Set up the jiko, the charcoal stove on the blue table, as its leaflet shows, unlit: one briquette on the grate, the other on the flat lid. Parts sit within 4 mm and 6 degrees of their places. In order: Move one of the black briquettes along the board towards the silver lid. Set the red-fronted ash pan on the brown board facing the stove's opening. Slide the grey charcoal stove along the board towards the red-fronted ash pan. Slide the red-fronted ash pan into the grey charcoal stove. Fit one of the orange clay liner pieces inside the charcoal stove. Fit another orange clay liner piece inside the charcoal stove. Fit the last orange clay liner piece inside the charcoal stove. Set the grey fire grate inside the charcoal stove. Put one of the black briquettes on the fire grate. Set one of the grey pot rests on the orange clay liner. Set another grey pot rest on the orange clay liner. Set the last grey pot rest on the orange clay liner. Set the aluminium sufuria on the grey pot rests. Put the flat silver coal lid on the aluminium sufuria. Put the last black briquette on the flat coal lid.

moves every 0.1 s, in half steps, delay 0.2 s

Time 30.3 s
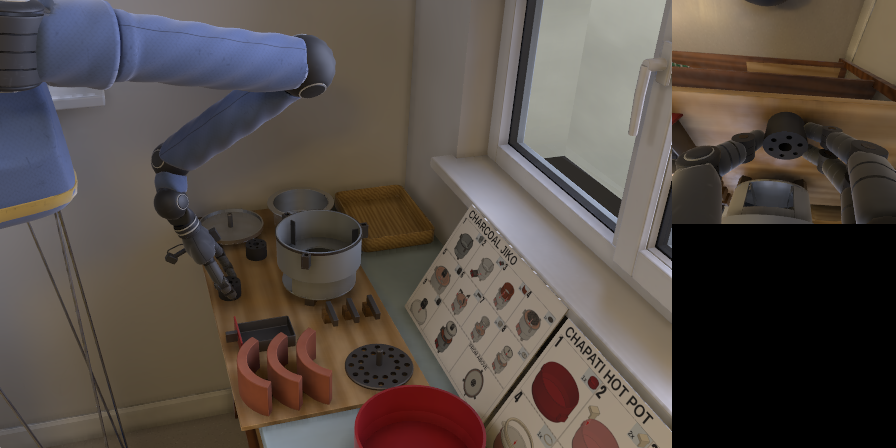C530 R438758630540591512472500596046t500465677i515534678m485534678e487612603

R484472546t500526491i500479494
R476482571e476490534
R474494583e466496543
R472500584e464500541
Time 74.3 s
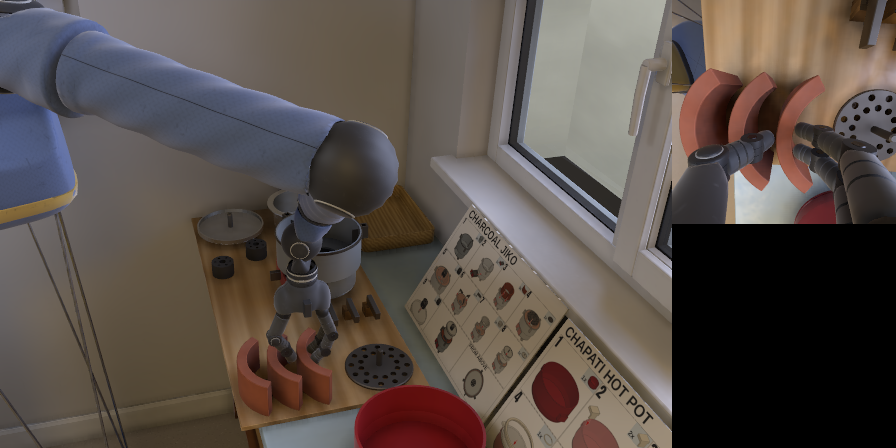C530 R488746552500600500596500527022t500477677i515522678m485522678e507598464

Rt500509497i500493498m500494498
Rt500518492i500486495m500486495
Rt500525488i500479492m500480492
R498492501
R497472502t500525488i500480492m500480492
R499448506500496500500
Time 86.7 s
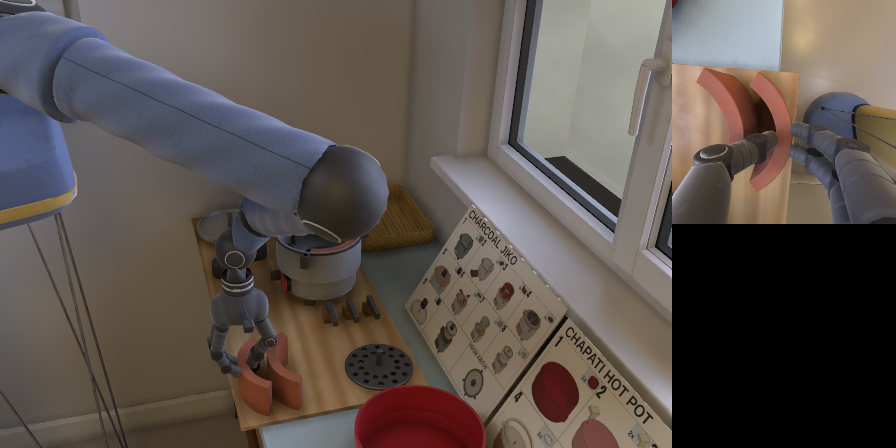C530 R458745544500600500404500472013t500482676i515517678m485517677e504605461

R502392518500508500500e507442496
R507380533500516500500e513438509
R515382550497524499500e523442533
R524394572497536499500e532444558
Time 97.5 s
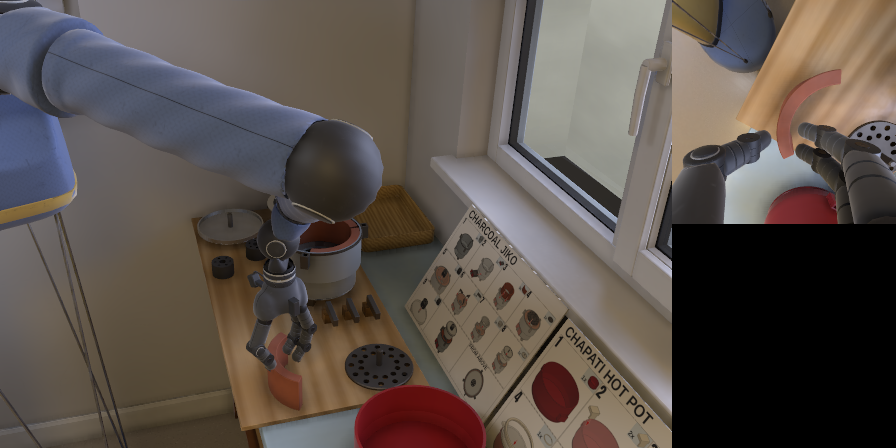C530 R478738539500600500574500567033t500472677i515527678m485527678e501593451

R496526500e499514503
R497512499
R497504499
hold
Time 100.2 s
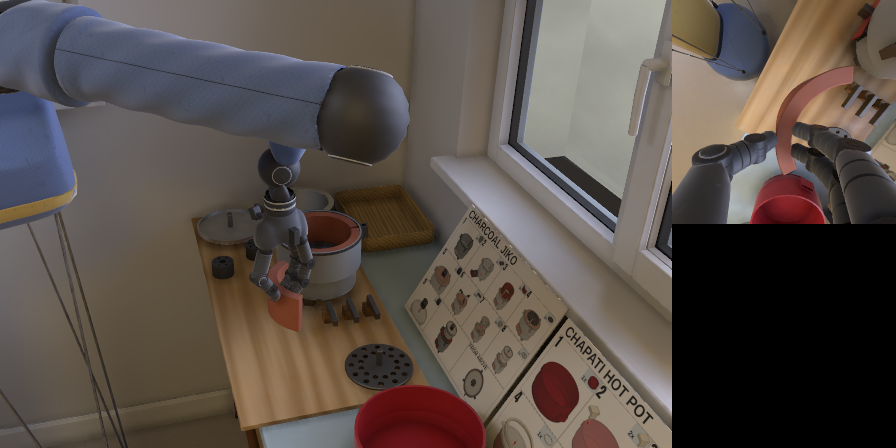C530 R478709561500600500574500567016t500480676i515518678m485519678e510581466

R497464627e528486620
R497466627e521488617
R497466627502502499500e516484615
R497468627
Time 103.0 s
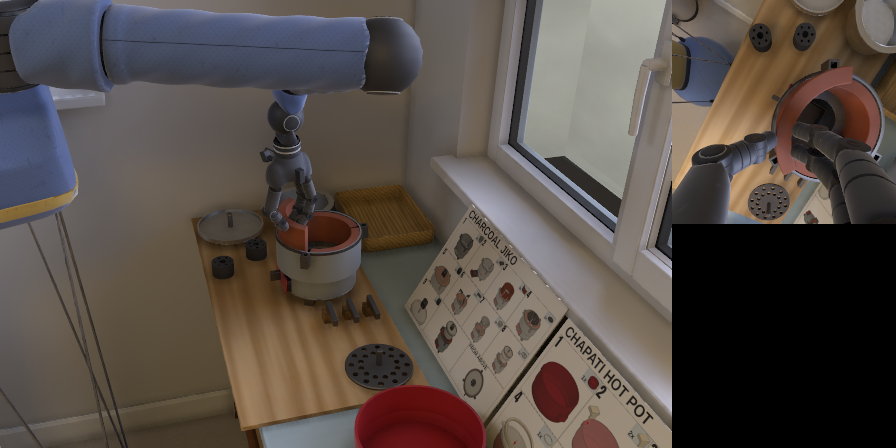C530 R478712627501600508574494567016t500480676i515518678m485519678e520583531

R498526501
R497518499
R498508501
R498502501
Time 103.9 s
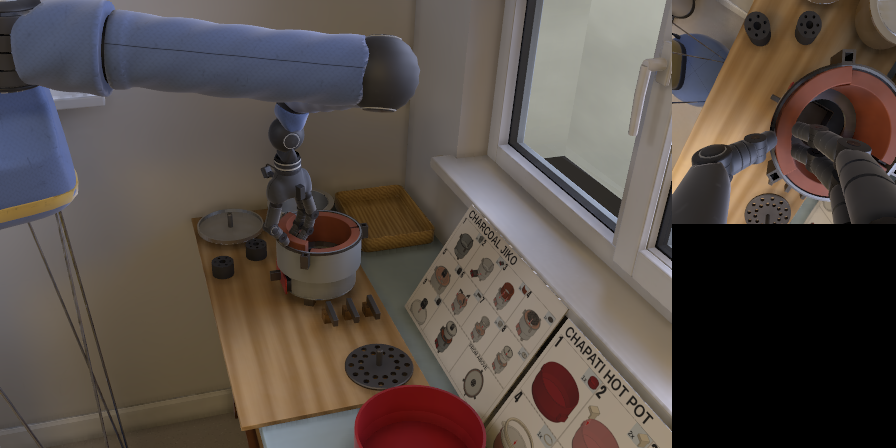C530 R478721627501600508574494567016t500480676i515518678m485519678e519591531

R497494502t500499500i500501500m500501500
R496494500t500497500i500502500m500502500
R497492499t500496499i500503499m500503499
R497490499t500496500i500506500m500506500e501494494
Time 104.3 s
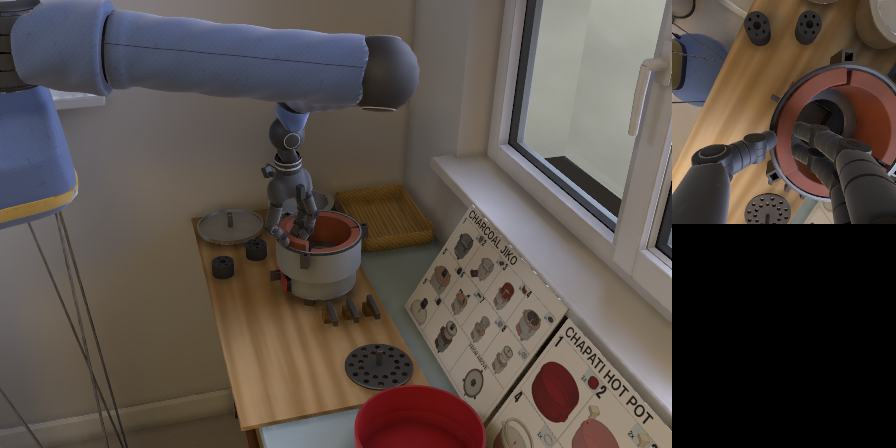C530 R478721627501600508574494567019t500478676i515520679m485521679e519590532

R499474498t500497500e503478493
R504460491t500498501i500503500m500502500
R524462464503494493500
R545482432507490484500t500499500
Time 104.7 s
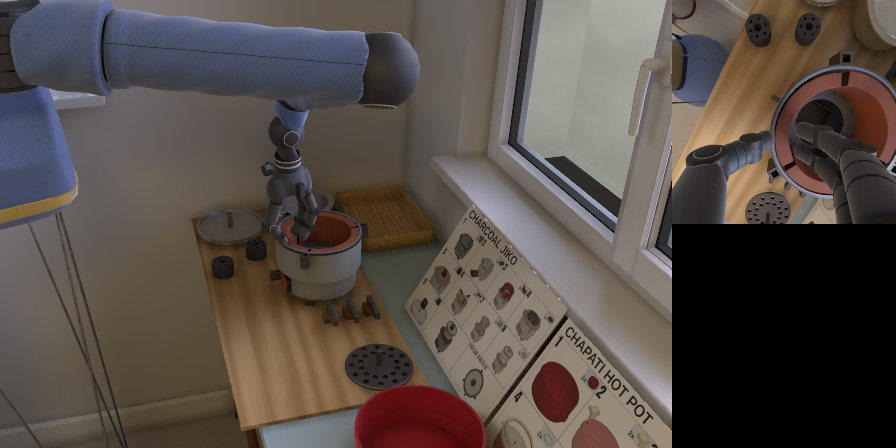C530 R478719627501600508574494567027t500475676i515524679m485525679e519588531

R562504411512488474500t500499500e498498381
R568524405514486465500e493510372
R568534405510486463500e488522375
R569536407507486465500e478526382
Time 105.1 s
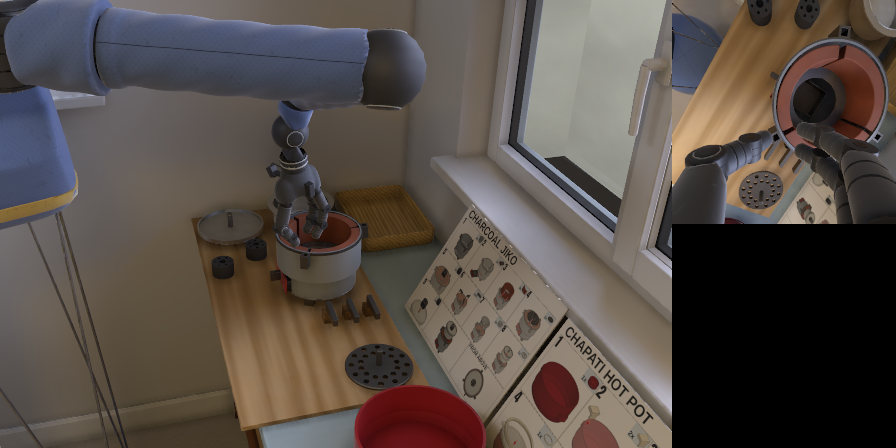C530 R487715615511599513569483570030t500473676i515525678m485526679e520585514

R569538410498488475500e478522389
R570538409492488484500e476510402
R571536410488488489500e478502412
R569538410487488494500e476504421
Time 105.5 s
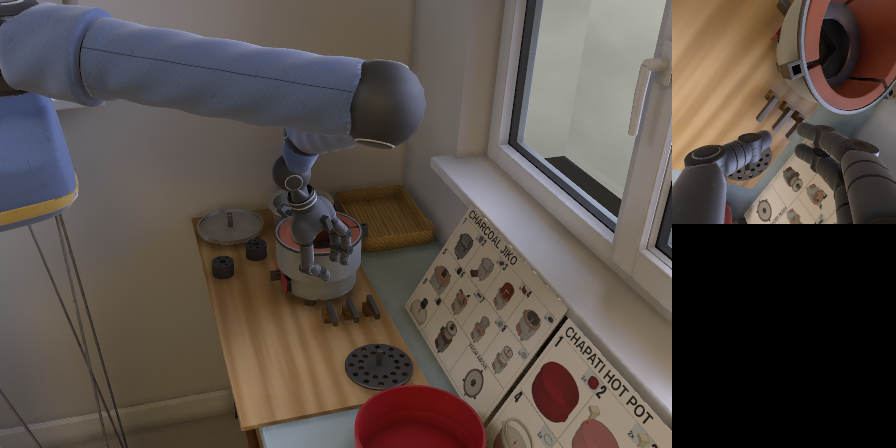C530 R503723595531593520556466576030t500473677i515526678m485525679e517589491

R568538413484488508500e480498435
R567542418482488521500e487490461
R561548428481488533500
R551552442481490541500
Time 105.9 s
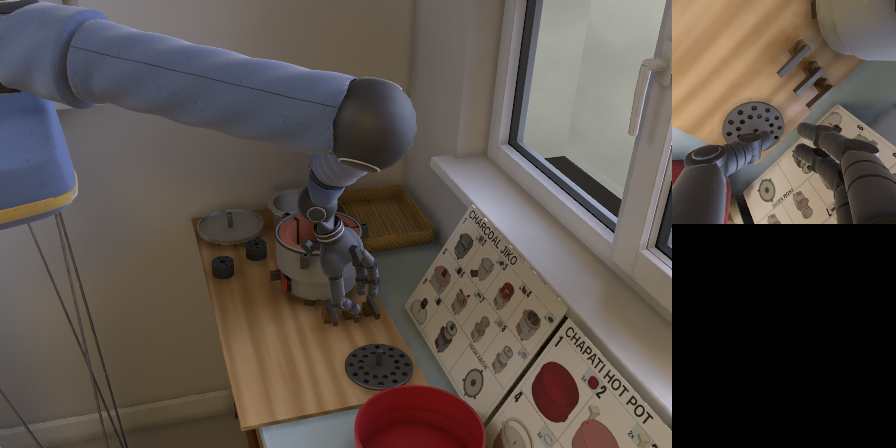C530 R521733574529595512547475584030t500473677i515526678m485526679e512588474

R531548466486496537500
R513536487491500527500
R501518497494500513500
R497504499498500504500
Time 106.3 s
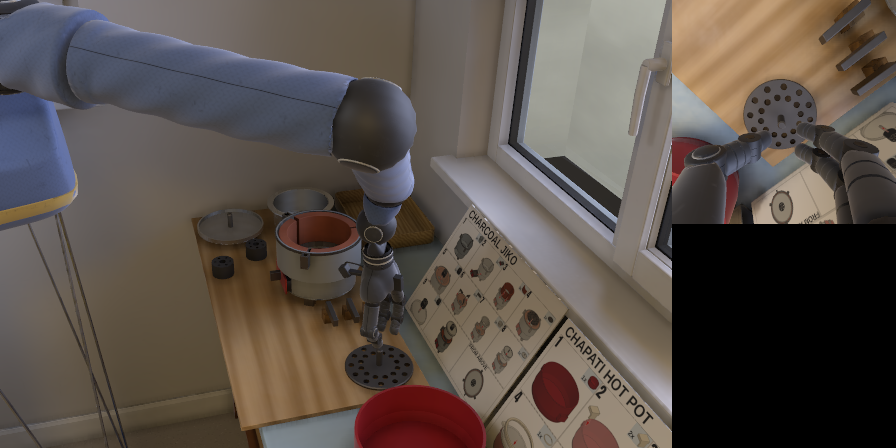C530 R529743563506600502546495589030t500473677i515526678m485526679e513589477

hold
hold
hold
hold
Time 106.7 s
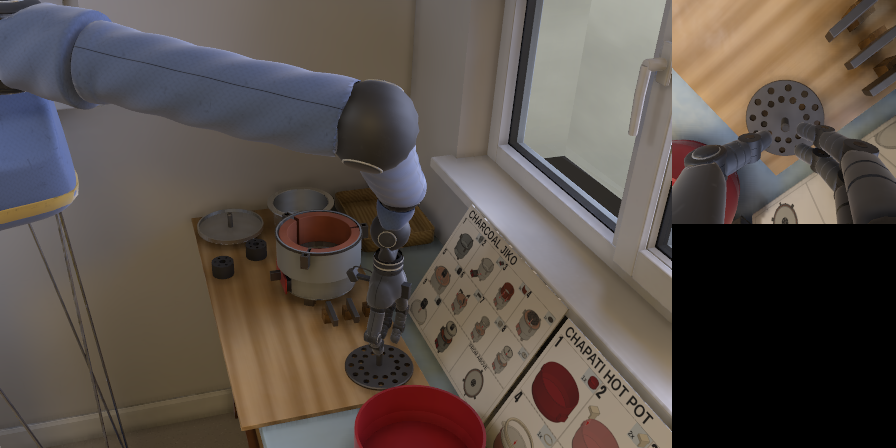C530 R530746563500600500546500589030t500473677i515526678m485526679e514590479

R496510500499500498500t500496500i500504500m500504500
R494524499
R494536499
R497538499e494546501
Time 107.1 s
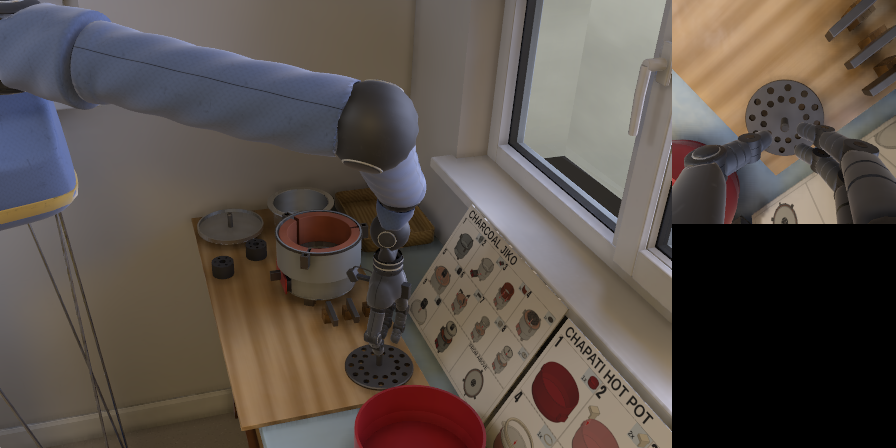C530 R530747563500600500546500589031t500472677i515526678m485526679e514591480

R496536500
R497528499
R498512501501500497500
hold
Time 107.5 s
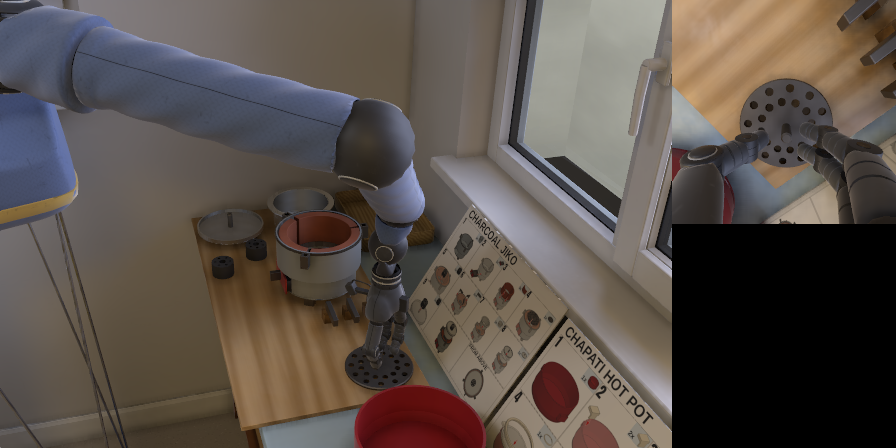C530 R529756562500600500546500589038t500469677i515529678m485529679e513599482

hold
hold
hold
Rt500515499i500488499
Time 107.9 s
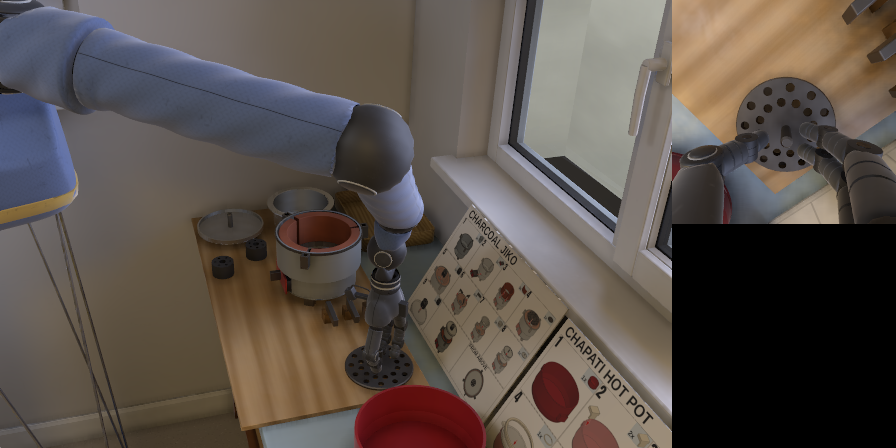C530 R529757562501600500546500589038t500469677i515529678m485529679e513600481

Rt500523493i500482494
Rt500523492i500482494
Rt500521491i500483493
Rt500519492i500483492
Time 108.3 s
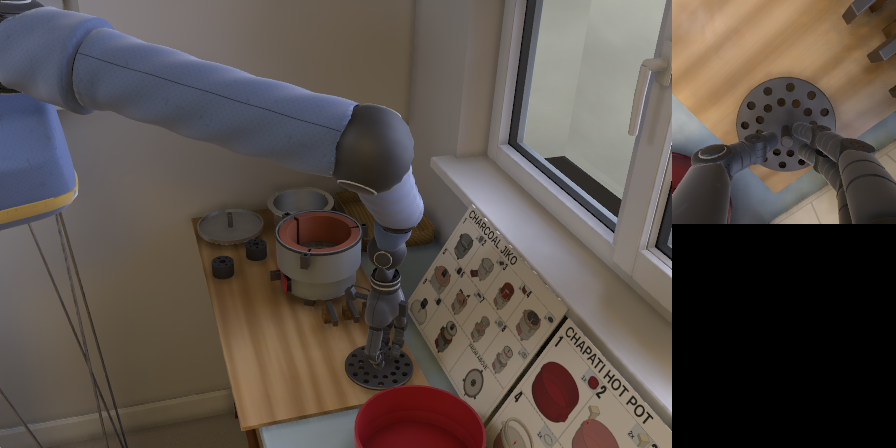C530 R529757562501600500546500589015t500486673i515517675m485529679e513600481

R497496502
Rt500516493
hold
Rt500514493
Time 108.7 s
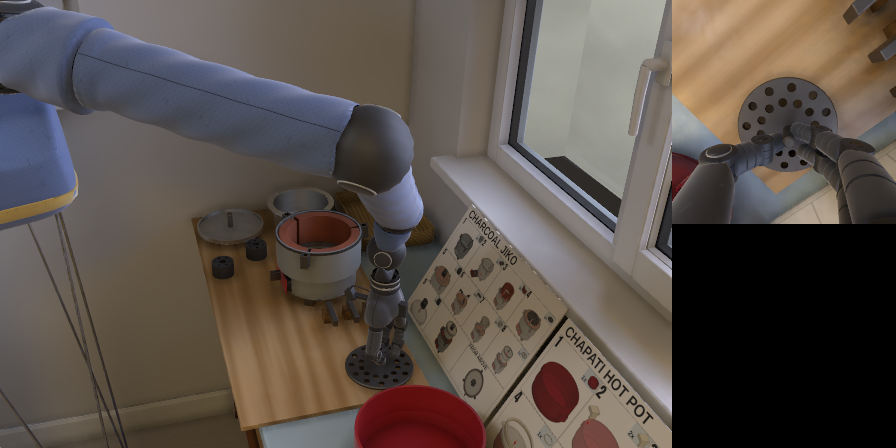C530 R529757562501600500546500589010t500491672i515518675m485529679e513600481

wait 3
R498494501
R498488501
R497484502
R497478502
R496474500
R498472501
R498472501
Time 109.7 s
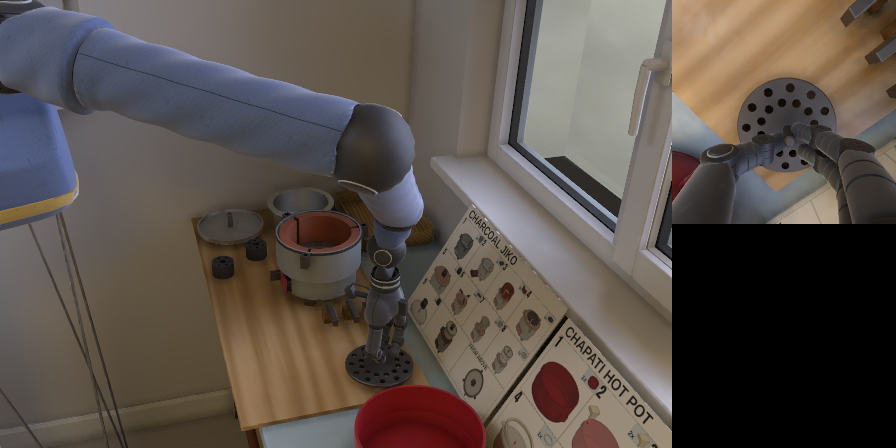C530 R529756562501600500546500589009t500492672i515518676m485529679e513599481

R498478501
hold
hold
hold
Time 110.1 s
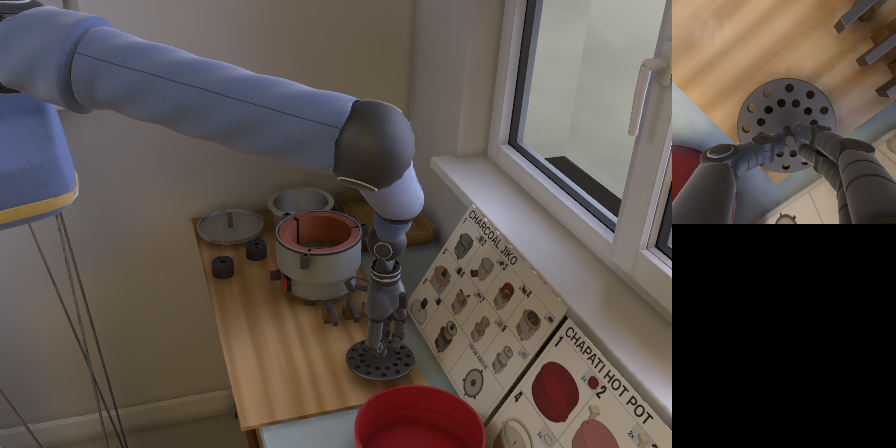C530 R529752562501600500546500589009t500492672i515518676m485529679e513597479

hold
R497470502
R496442505e501472490
R493412511e500460486
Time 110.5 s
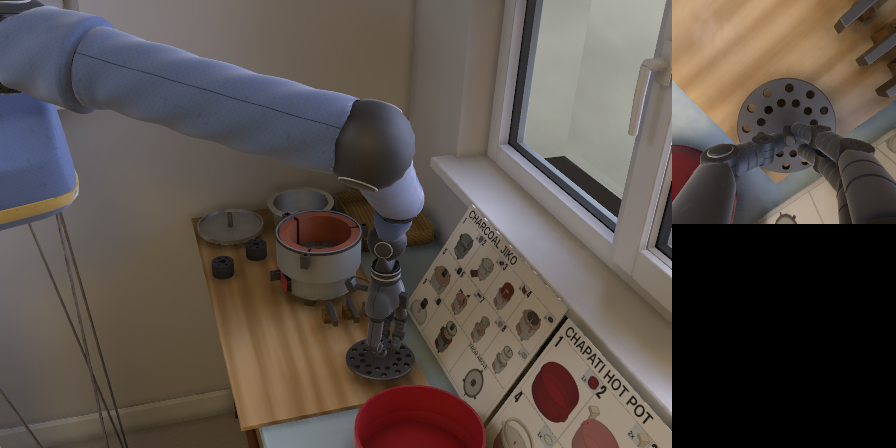C530 R529752562501600499546500589009t500492672i515518676m485529679e513596479

R487392520e500452486
R479382542501502502500e503454498
R472386560e510452520
R464402582501502502500e516462544
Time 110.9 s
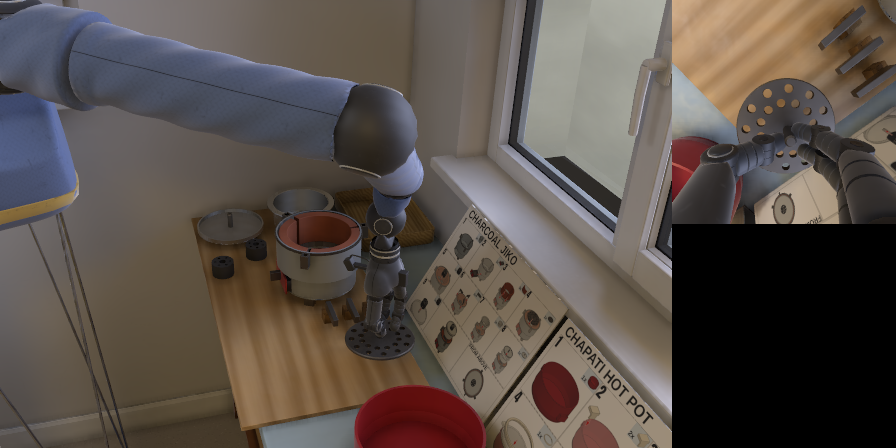C530 R528737564502600500546499589009t500492672i515518676m485529679e513589476

R456418596501502502500e520472565
R449436607501502502500e521486579
R448448613503502501500e520490589
R446456614503504501500e518494593
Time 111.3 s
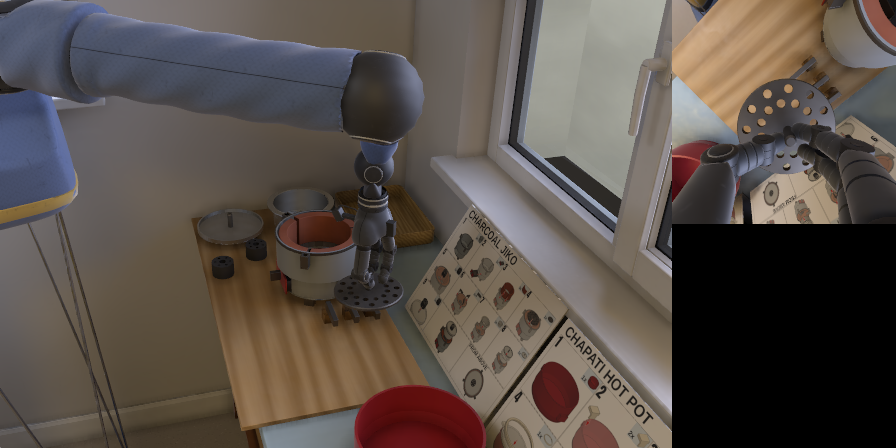C530 R521717580501600501547498588009t500492672i515519676m485529679e516581484

R446458614504504502500e516490596
R446460614e512494599
R447460616503502501500e508498599
R448466613504502500500e504500597
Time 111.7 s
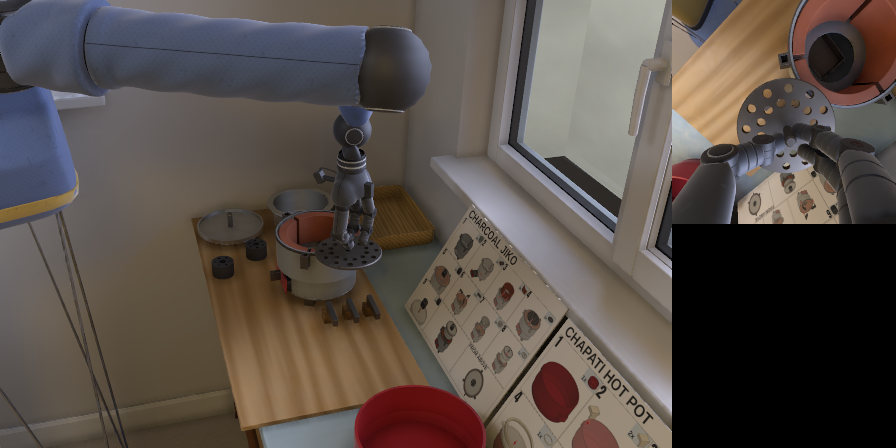C530 R509708607500600503550497587009t500492672i515519676m485529679e520578509

R447480611504502502500e500504602
R453508598504502502500e496520592
R462532578e494532577
R475542544e495538541
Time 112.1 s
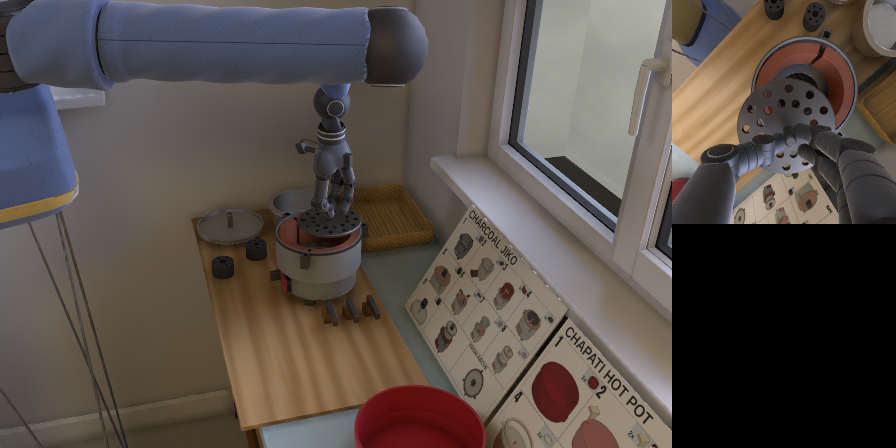C530 R500703628500600504551496586009t500492672i515519676m485529679e520578526

R489536516e497532514
R498518501e499518498
R498504497e500512496
Re501500497
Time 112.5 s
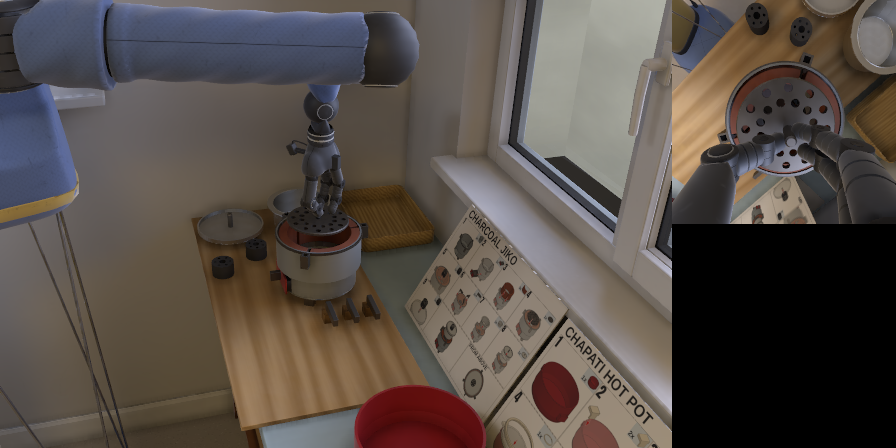C530 R495713639499600505551496586009t500492672i515519676m485529679e519585538

R496492500502502499500
hold
hold
hold
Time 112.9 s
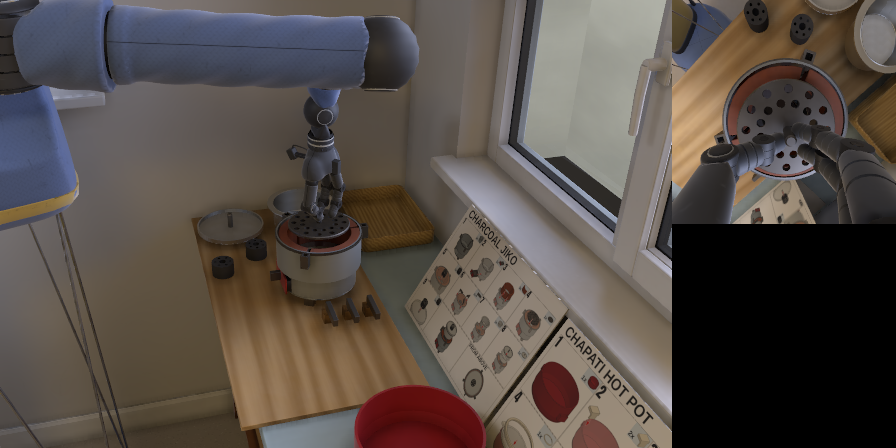C530 R495714639499600506552495586009t500492672i515519676m485529679e519585538

hold
hold
hold
hold
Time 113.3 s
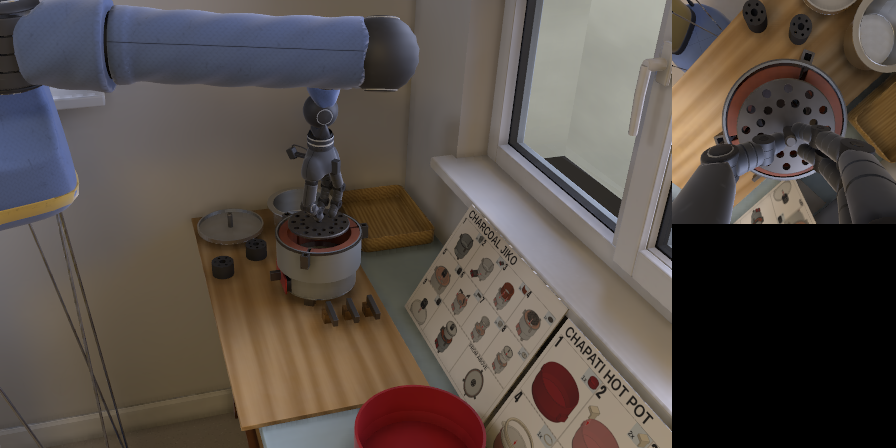C530 R495713639499600506552495585009t500492672i515519676m485529679e519585538

hold
R496496500
R497500499500502500500
R497504499
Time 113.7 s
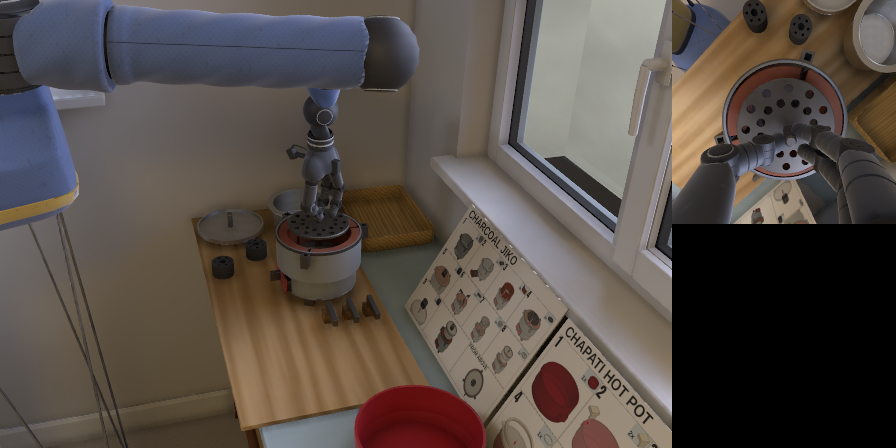C530 R495713639499600506552495585009t500492672i515519676m485529679e519585538

R498506501
R497512502
R496520500
R497532499
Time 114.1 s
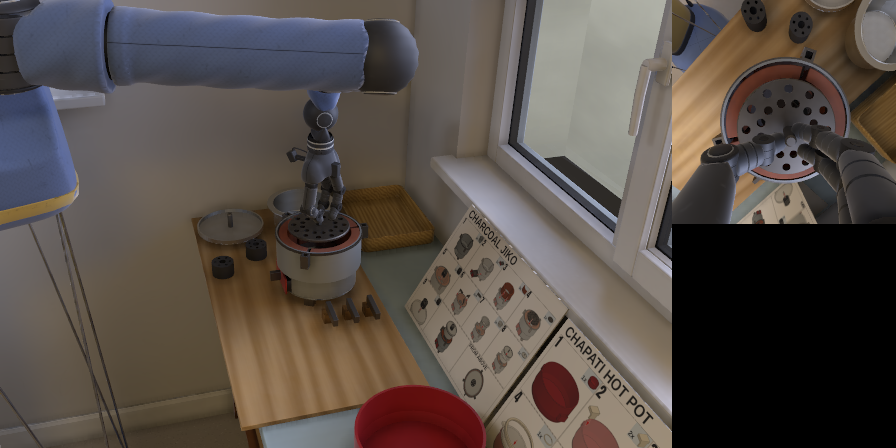C530 R495716639499600506553495585009t500492672i515519676m485529679e519587538

R497538499e496528505
R498540501e496528505
R497538502e496528505
R497536499e497526502
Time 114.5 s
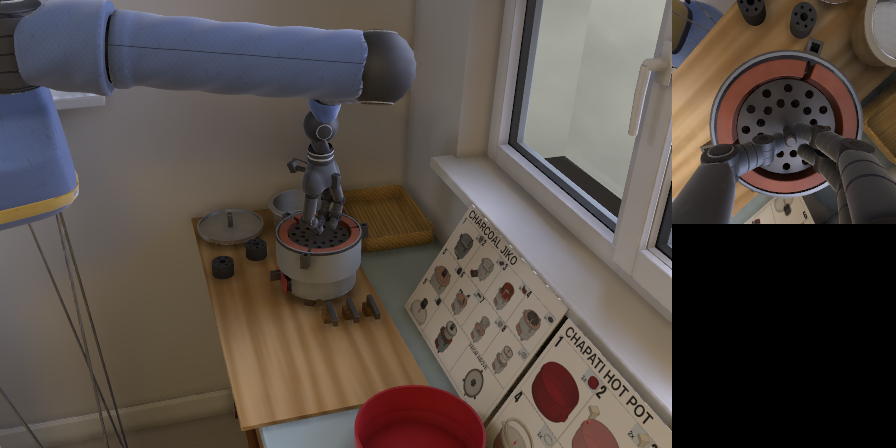C530 R495724639499600505553496585009t500492672i515519676m485529679e518592540

R497526499e497520499
R497518499e497518499
R497512499e497516499
R498506501e499510498
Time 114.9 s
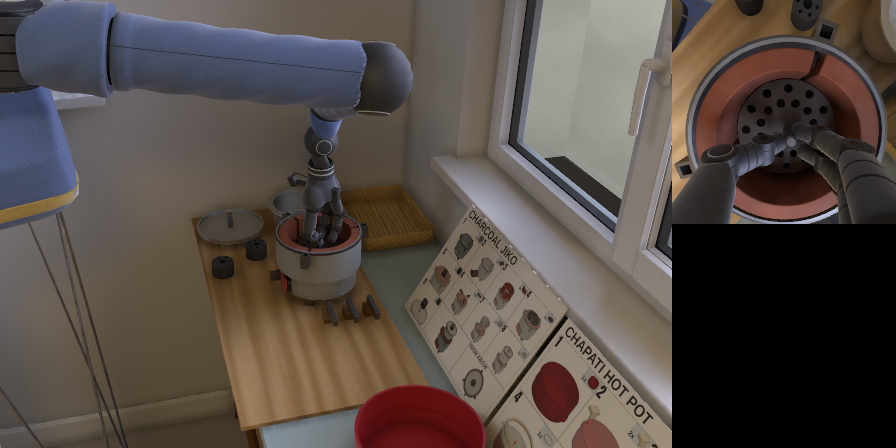C530 R495732639499600505553496585009t500492672i515519676m485529679e517596541

R497504499e499508498
R496502500e499508498
R496498500e499506498
Re500502500
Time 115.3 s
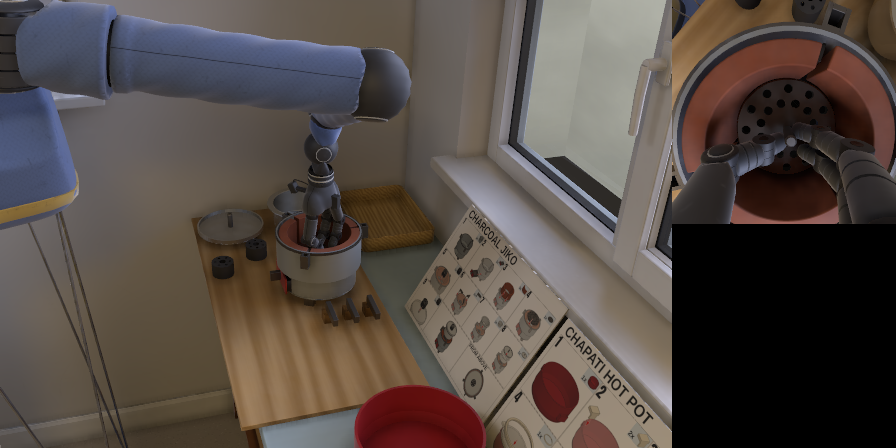C530 R495736639499600505553496585009t500492672i515519676m485529679e517599541

R497494499
hold
hold
R498496501t500507497i500490496
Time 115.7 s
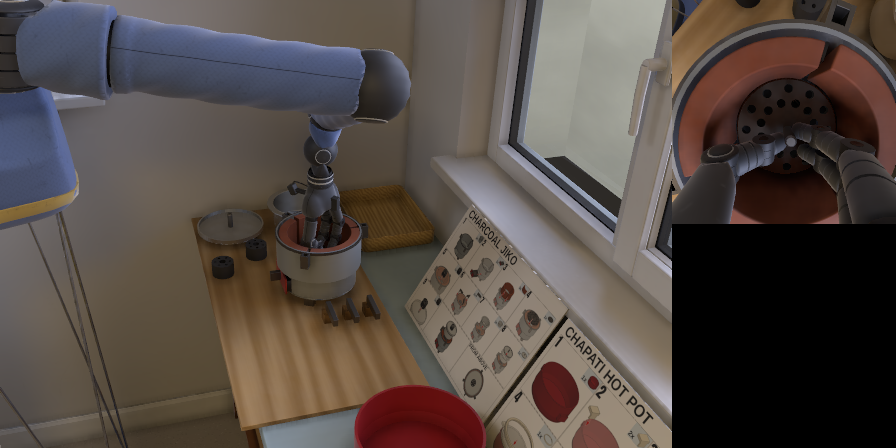C530 R495737639499600506553495585009t500492672i515519676m485529679e517599541

R496496500t500501500i500499500
R496494500t500499500i500501500m500502500
R496494500t500497500i500502500m500503500
R497492499i500502499
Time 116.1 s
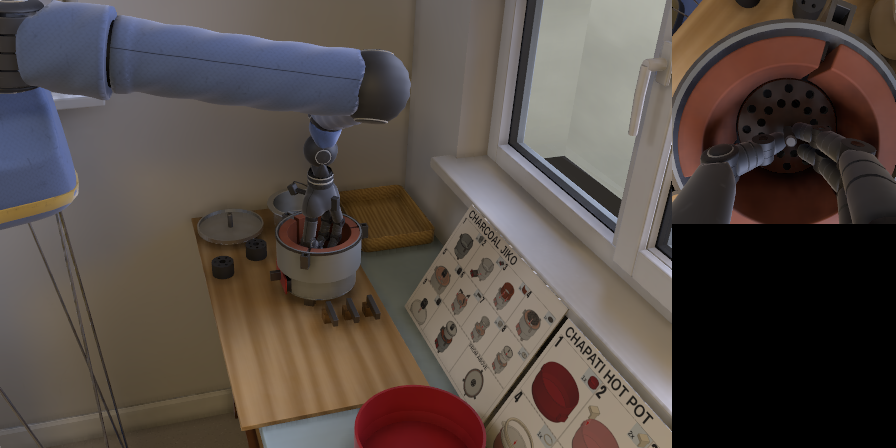C530 R495737639499600506553495585011t500491673i515520677m485529679e517599541

R497488499m500499500
R499472498m500496500
R498450497m500494500
R498422497t500498500e508454486
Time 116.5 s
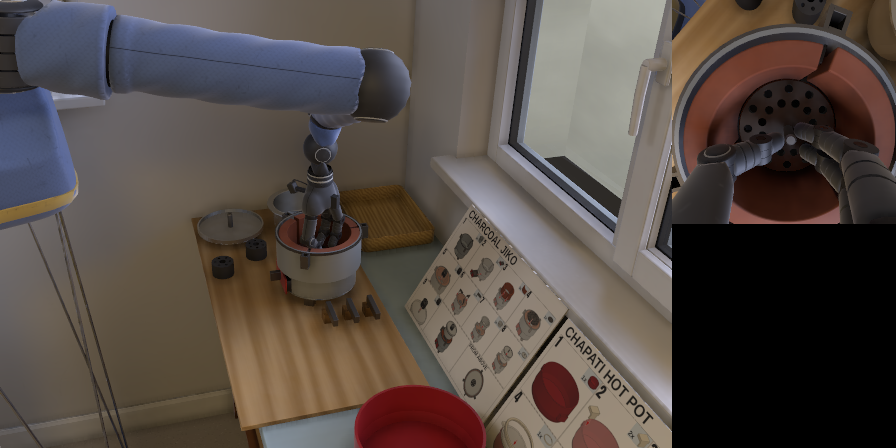C530 R494735639499600506553495585015t500489673i515522676m485531679e517599540

R493408500499498498500t500491501i500500501m500497500e508442490
R465416527505492492500t500489503e502454515
R431438555509486485500t500490503i500501502m500499500e498470542
R407464577518482477500t500494502e492494559
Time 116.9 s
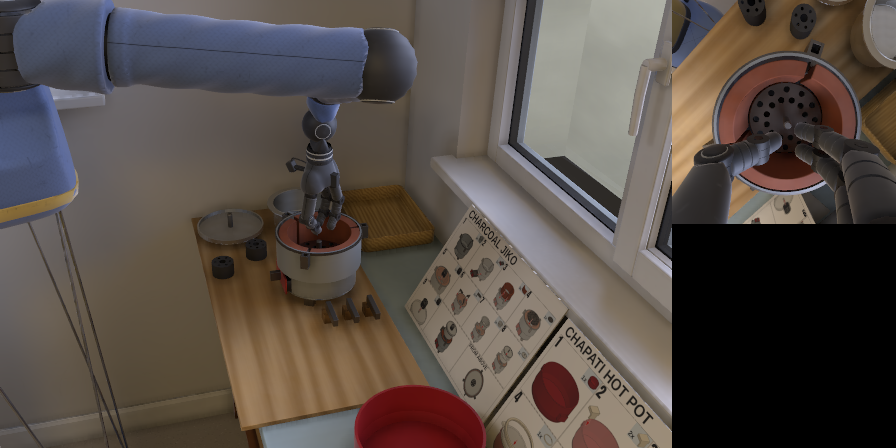C530 R494719638501600507552494585018t500483674i515523676m485526679e519590538

R398488583527480471500t500496501i500501501e485518563
R397500584530478472500e486530561
R397504584528478477500i500501500e483538563
R402522578520478487500e476544567
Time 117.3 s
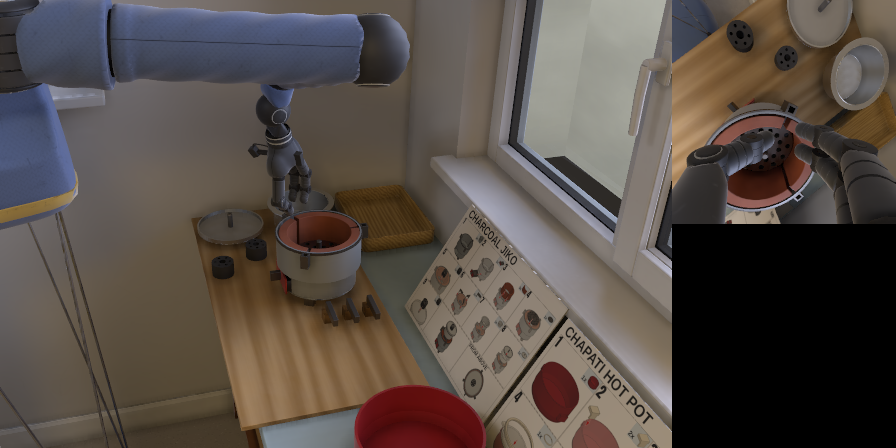C530 R475713655515596523537473589027t500475676i515524678m485525679e517587549

R414544573507480496500
R433572559490484506500
R455590545475490513500e459550582
R475600528462494519500
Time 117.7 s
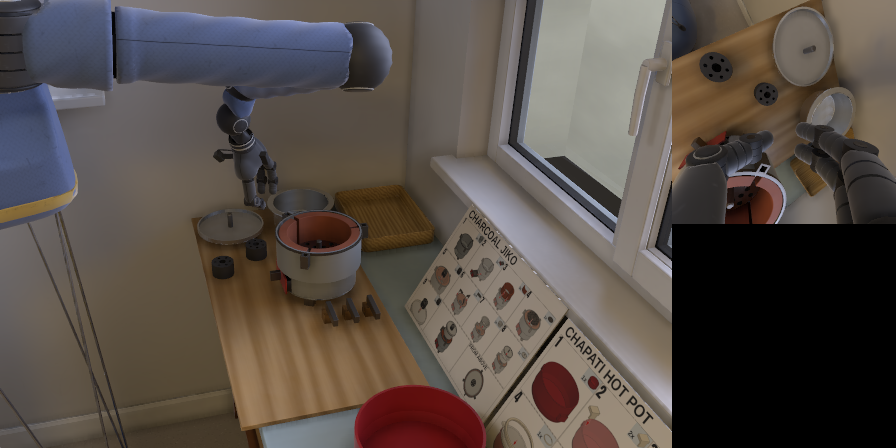C530 R456719671518592534522462590028t500475676i515524678m485525679e511595566

R485594517458496519500
R493576507464498518500
R495550503472500513500
R498522501485500507500
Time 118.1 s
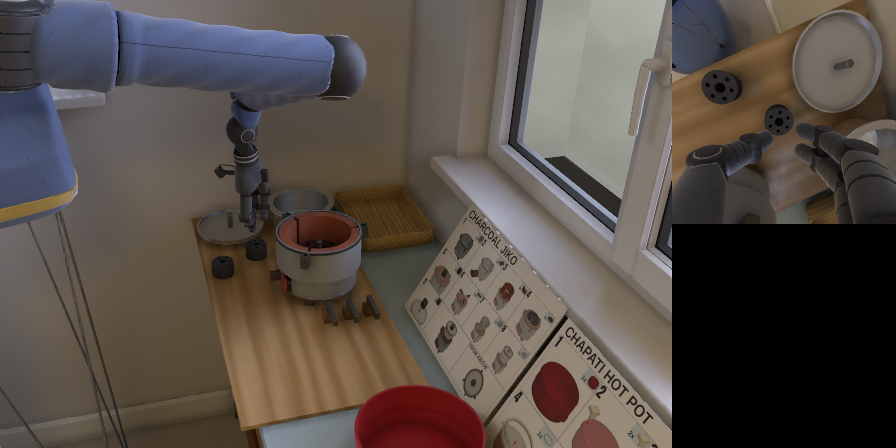C530 R451740676504599509520490597028t500475676i515525678m485525679e501606584

hold
R497498499
Re497498507
hold
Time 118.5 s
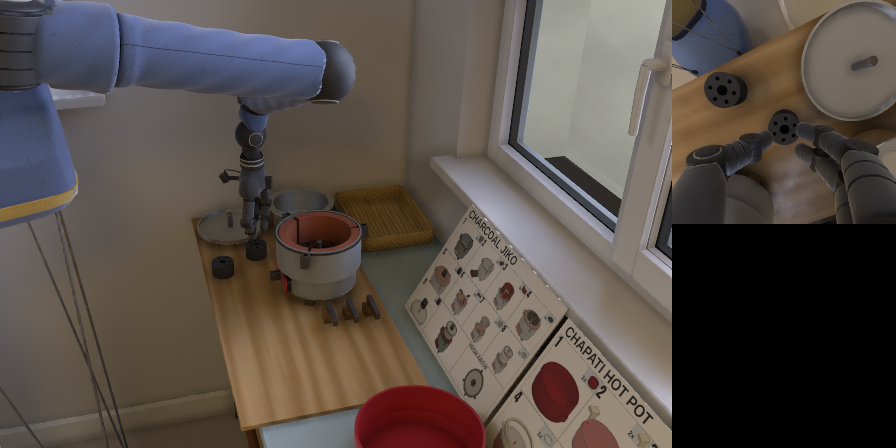C530 R451745675500600500520500598028t500475676i515525678m485525679e497610590

hold
hold
hold
hold
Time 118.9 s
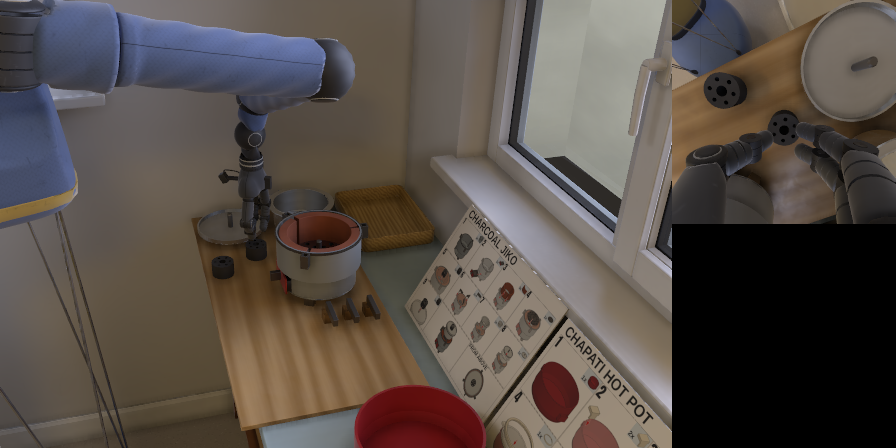C530 R451745676500600500520500598028t500475676i515525678m485525679e496610591

R499498498
hold
hold
hold
R498502501t500491500i500508500m500508499
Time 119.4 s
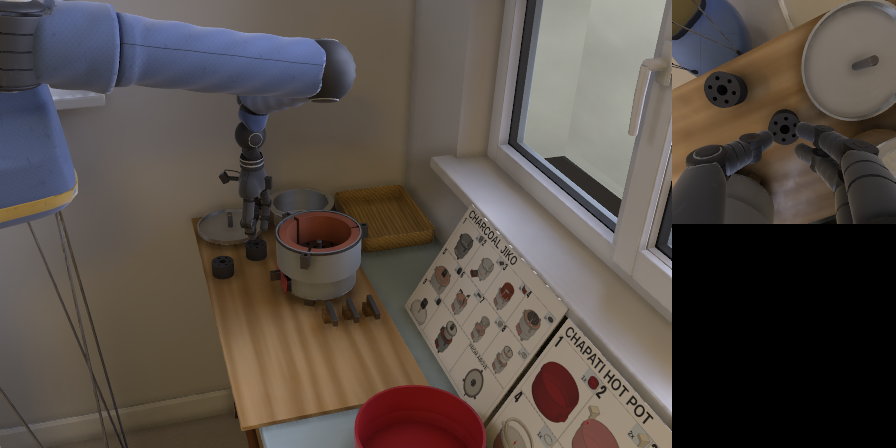C530 R451745675500600500520500598028t500475676i515525678m485525679e497610590

R498508501t500483500i500517500m500516499
R499510498t500480500i500520500m500519500
R499510498500502500500i500514500
R500510500
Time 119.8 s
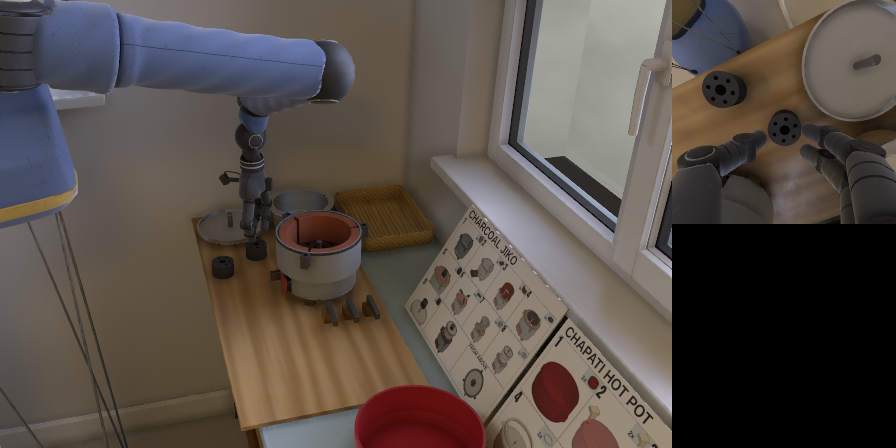C530 R451747675500600500520500598050t500463677i515535678m485535678e496610591

R498512501
R498522501501500497500
R498534501
R497536499
